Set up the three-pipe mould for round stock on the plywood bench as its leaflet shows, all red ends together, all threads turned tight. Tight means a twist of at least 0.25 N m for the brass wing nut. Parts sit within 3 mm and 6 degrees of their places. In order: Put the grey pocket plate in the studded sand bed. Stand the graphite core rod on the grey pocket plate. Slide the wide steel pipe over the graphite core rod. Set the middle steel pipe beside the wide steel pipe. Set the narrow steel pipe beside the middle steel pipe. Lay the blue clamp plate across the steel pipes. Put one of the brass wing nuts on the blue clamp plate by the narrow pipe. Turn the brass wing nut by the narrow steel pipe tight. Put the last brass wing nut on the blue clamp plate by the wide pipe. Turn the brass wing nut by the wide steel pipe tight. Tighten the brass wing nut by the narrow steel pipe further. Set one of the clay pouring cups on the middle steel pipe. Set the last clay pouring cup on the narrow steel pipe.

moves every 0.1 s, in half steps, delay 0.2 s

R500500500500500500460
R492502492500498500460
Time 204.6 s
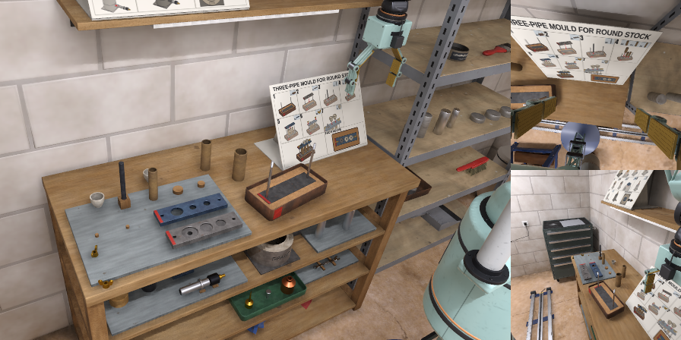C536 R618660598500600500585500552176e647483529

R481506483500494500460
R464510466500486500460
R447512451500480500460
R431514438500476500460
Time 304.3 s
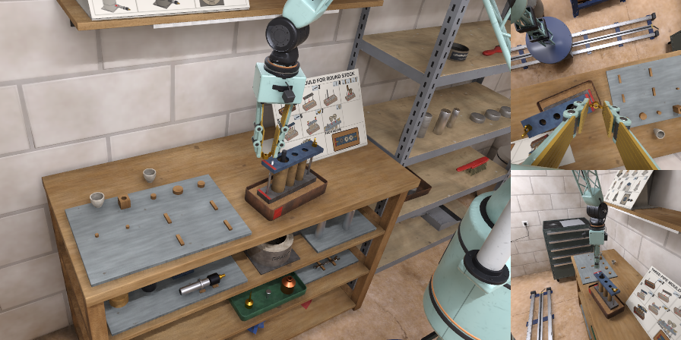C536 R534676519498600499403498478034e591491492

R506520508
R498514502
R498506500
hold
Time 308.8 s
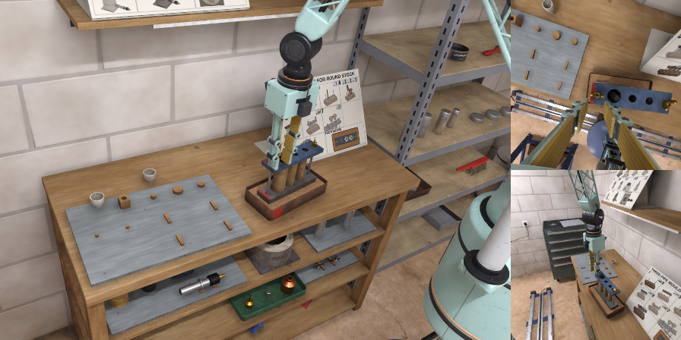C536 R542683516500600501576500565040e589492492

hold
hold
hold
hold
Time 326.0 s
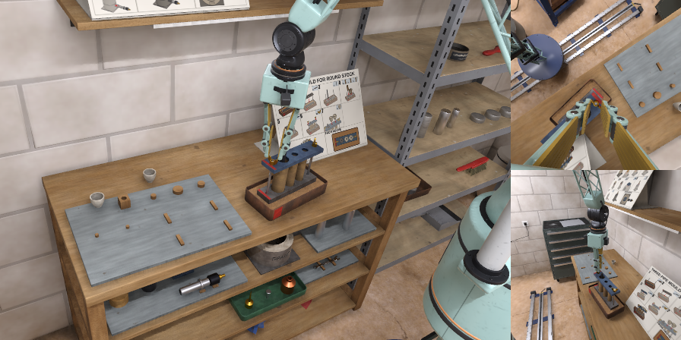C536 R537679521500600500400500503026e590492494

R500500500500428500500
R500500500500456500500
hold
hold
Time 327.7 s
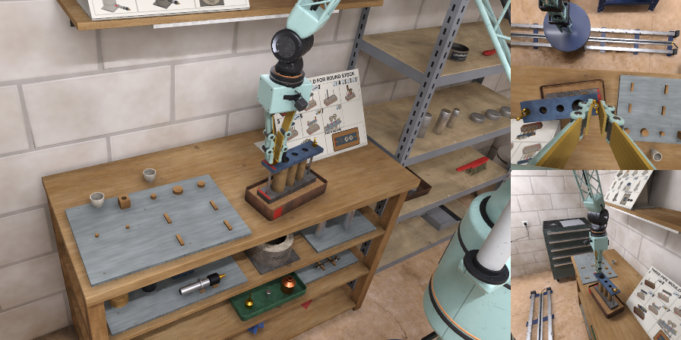C536 R537683521500600500410500455003e587495495

R500498500500504500500
R500498500500532500500
R500498500500564500500
R500498500500580500500
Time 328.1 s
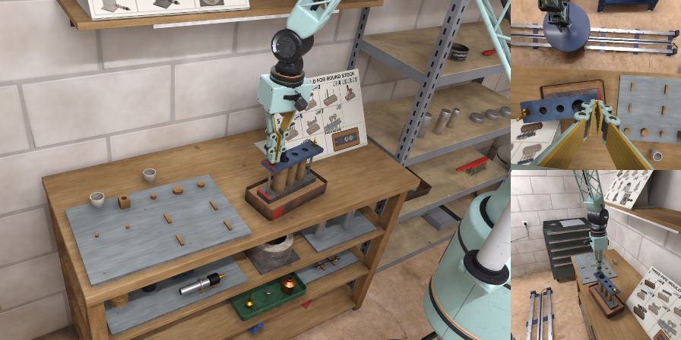C536 R537683521500600500409500459003e587495495

R500498500500582500500
R500498500500582500500
R500498500500582500500
R500498500500582500500
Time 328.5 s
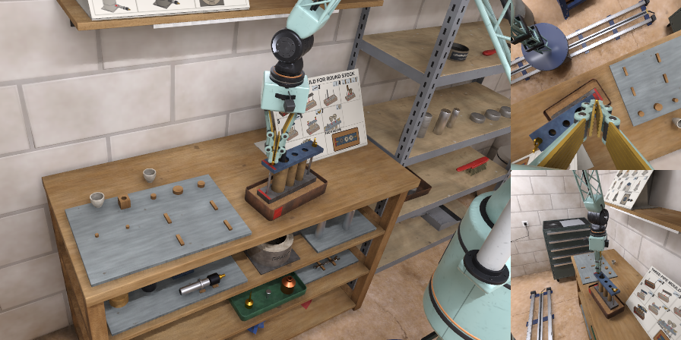C536 R537683521500600500401500516003e587495495

R500498500500582500500
R500498500500582500500
R500498500500582500500
R500498500500582500500
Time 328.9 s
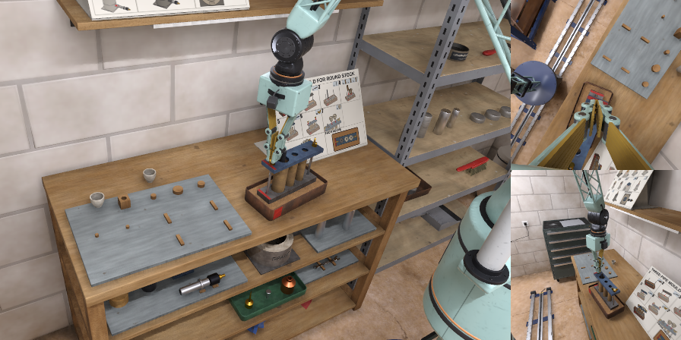C536 R537683521500600500429500570003e587495495

R500498500500582500500
R500498500500582500500
R500498500500582500500
R500498500500582500500
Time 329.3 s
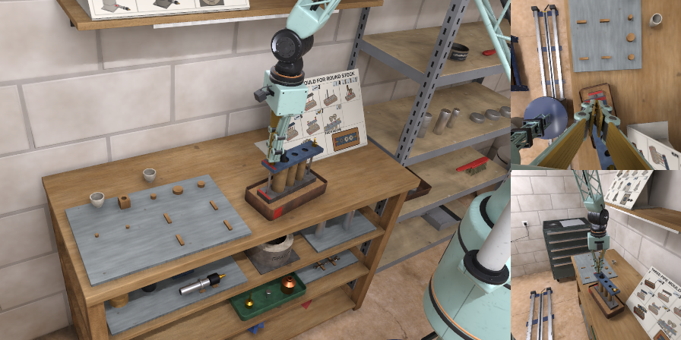C536 R537683521500600500482500598003e587495495

R500498500500578500500
R500498500500552500500
hold
hold
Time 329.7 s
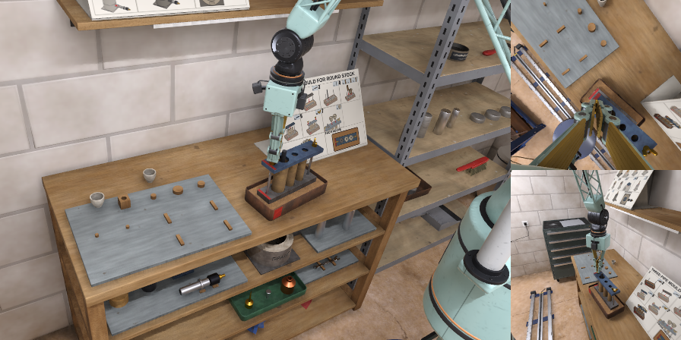C536 R537683521500600500538500593003e587495495

R500498500500502500500
hold
R500498500500506500500
R500498500500532500500
R500498500500564500500
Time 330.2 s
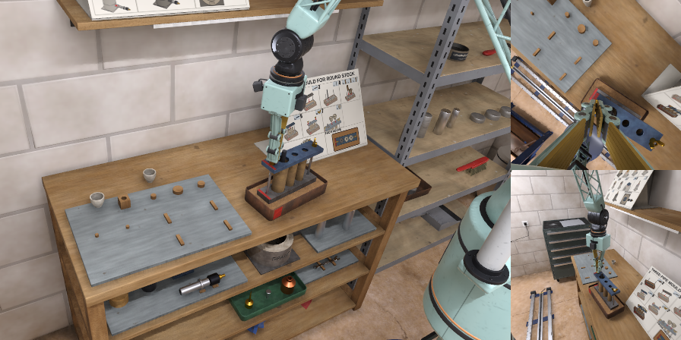C536 R537683521500600500542500591003e587495495

R500498500500564500500
R500498500500534500500
hold
hold
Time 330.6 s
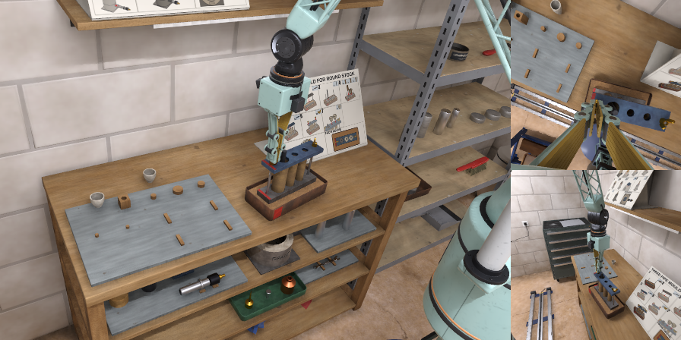C536 R537683521500600500570500571003e587495495

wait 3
R500496500
hold
hold
R500496500500538500500
R500496500500572500500
R500496500500566500500
R500496500500534500500
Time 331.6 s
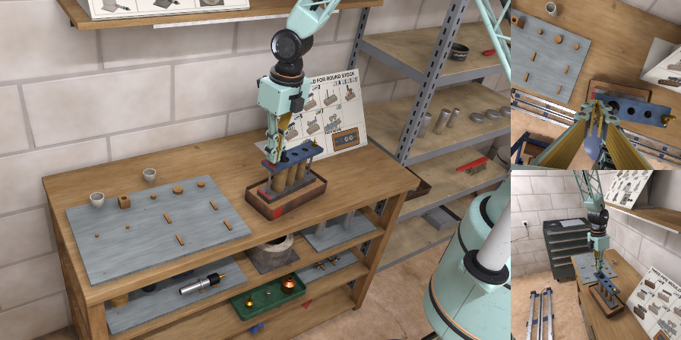C536 R537683521500600500581500559003e587495495

hold
hold
R500496500500506500520
hold
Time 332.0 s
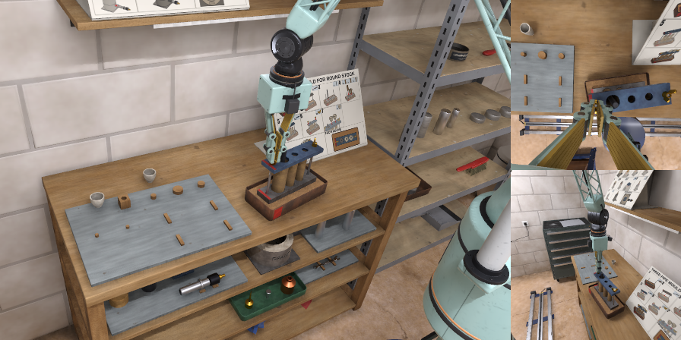C536 R537683521500600500591500542006e587495495

hold
hold
hold
hold
hold
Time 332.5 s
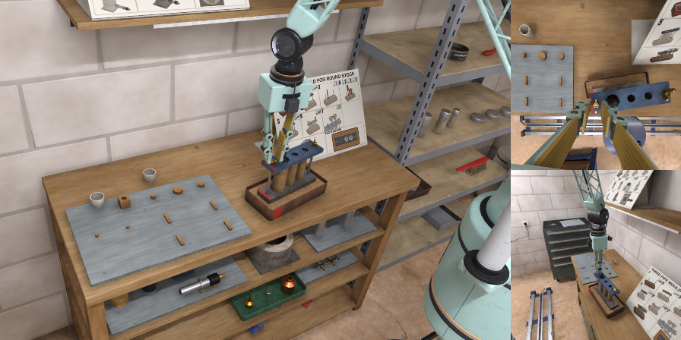C536 R537683521500600500592500540026e587495495

hold
hold
hold
R500502500
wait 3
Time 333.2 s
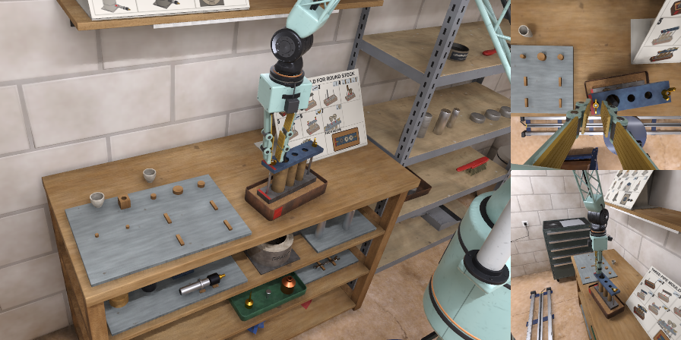C536 R537683521500600500592500539026e587495495

R500484500
R502468502500498500500
R510452507500482500500
R519452515500462500500
R525466523498446500500
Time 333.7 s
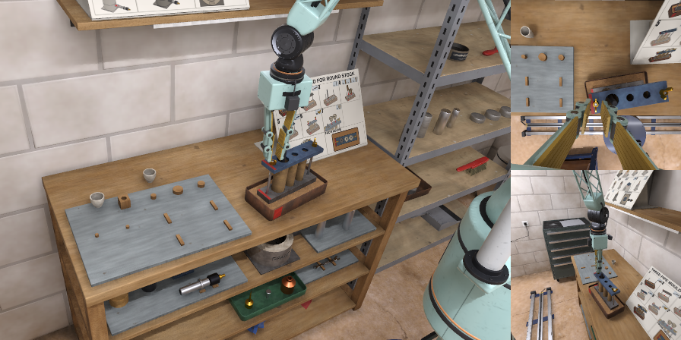C536 R538679521500600500591500541026e592491493

R529486526498438498500
R532500528500436498500
R531500526500434498500
R533498526502434500500
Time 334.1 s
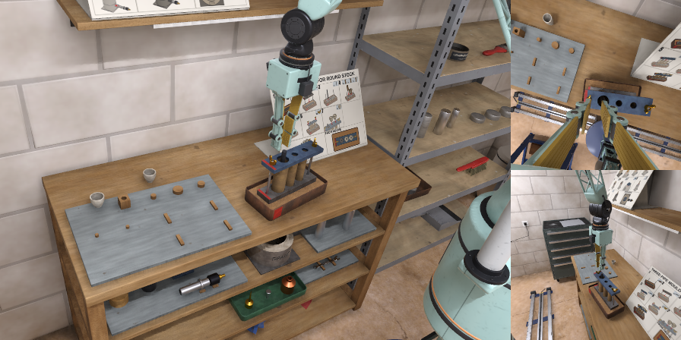C536 R543673527500600500567500574026e598488496

R532502530502434500500
R532502528502434500500
R532500528500436498500
R531500526500434498500
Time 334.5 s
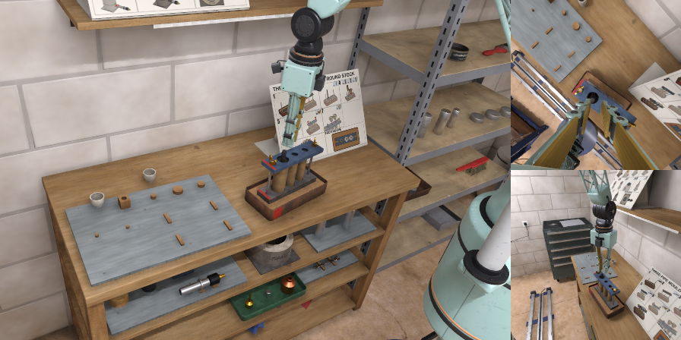C536 R550673532499600500524500597026e602487499

R531502526502434498500
R531502526502434500500
R532502528502434500500
R534500530502434498500
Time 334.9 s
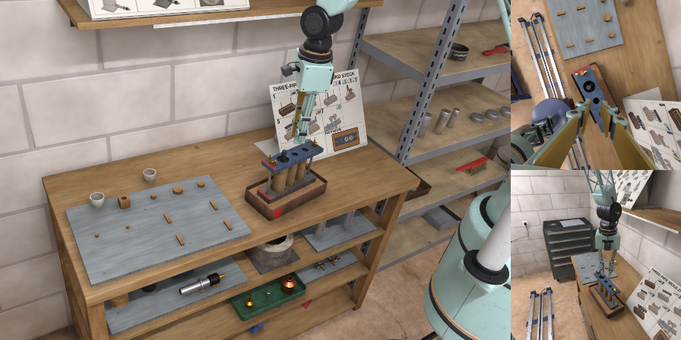C536 R557673538500600500475500597026e605486503

R532502528502436498500
R531502526502436498500
R531502526500434500500
R531500526500438500500
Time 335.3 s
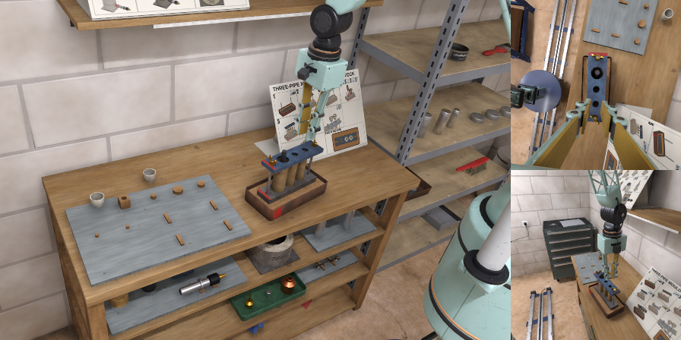C536 R564673544500600500433500574026e609486507

R529504526502442498500
R525510521502450498500
R519518517502460498500
R513522511502476500500
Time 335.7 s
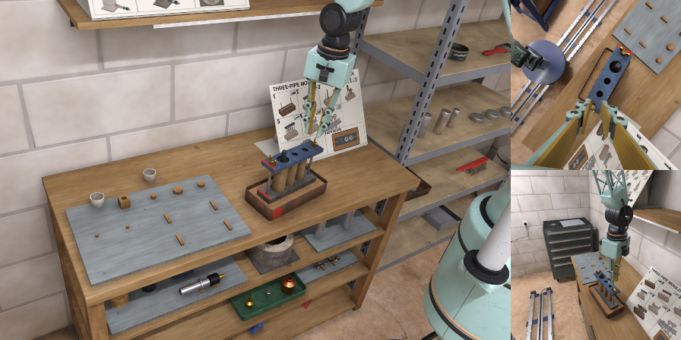C536 R570674550499600500407499537026e612486511

R504522506500488500500
R500512502
R500504500
R502500498502500500500
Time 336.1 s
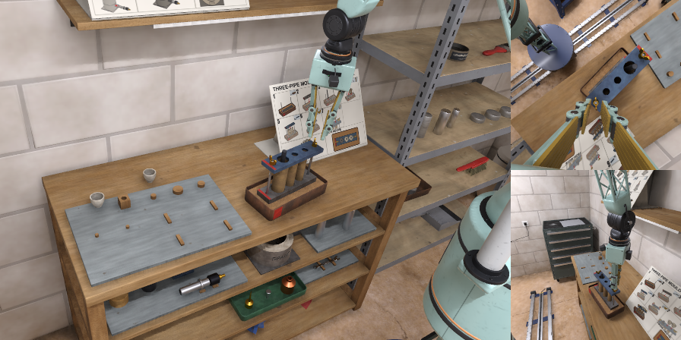C536 R572678552499600500402500521026e611489515

hold
R500500500
R500500500
R498510500
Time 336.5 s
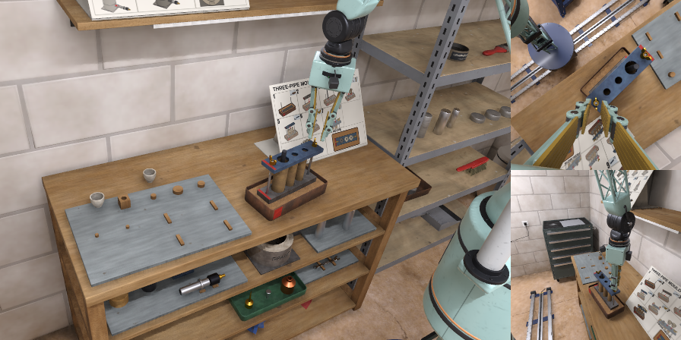C536 R572679552500600500402499521026e611488514

R498522500
R498524500
R500518500
R500508498500500500500
